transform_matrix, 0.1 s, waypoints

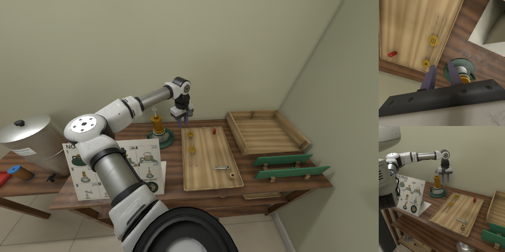R 769 -6 233, 1 0 -100, -57 82 0, 29. Base. Camera 252 -6 703, 73 -5 -69, -7 -100 0
matrix: -0.820 -0.573 0.006 0.769 -0.573 0.820 0.004 -0.006 -0.007 0.000 -1.000 0.233; gripper: 0.029
base: 0.000 0.000 0.000

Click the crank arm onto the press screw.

matrix: -0.613 -0.790 0.003 0.713 -0.790 0.613 0.004 -0.083 -0.005 0.000 -1.000 0.183
base: 0.000 0.000 -0.001
